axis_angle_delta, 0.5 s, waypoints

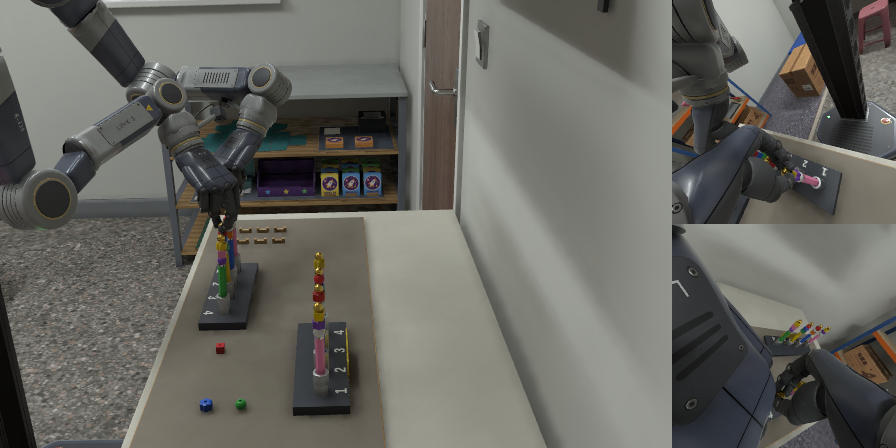R 413 -26 939, 0 0 -100, 76 -65 0, 4, tips 15 36 125, 24 55 125, 6 57 126, -10 43 56, -22 42 51. L 412 85 938, 0 0 -100, 65 76 0, 4, tips 15 -37 124, 23 -51 124, 6 -59 125, -10 -42 56, -22 -42 51. Base. Camera 631 -1271 1462, -1 92 -39, 100 0 -3

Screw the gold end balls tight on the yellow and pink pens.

right position: 0.0 0.0 0.0; rotation: 0.00 0.00 1.00 29.3; gripper: 1.7; thumb: 0.0 -0.7 0.0; index: 0.0 0.8 0.0; middle: 0.0 0.7 0.0; ring: 0.0 -0.1 0.2; little: 0.0 -0.1 0.1
left position: 0.0 0.0 0.0; rotation: 0.00 -0.01 1.00 28.7; gripper: 1.5; thumb: 0.0 0.6 0.0; index: 0.1 -0.7 0.1; middle: 0.0 -0.5 0.0; ring: 0.0 0.0 0.0; little: 0.0 0.0 0.0
base: -0.1 0.0 0.0
